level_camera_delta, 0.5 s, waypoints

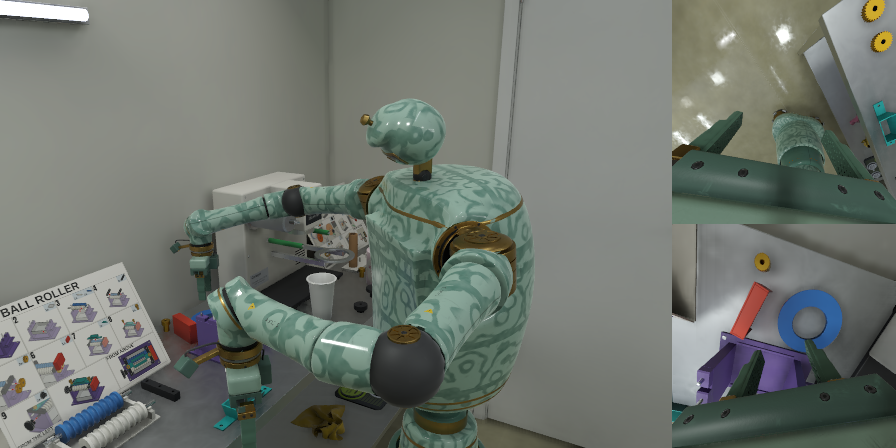R -397 635 1456, 0 100 -1, 0 1 100, 57. L -151 550 725, 0 100 0, -27 0 96, 110. Base. Camera 1520, 0 28 96, 100 1 0

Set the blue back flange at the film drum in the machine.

R498589499500500501500 L500500500 B500500500
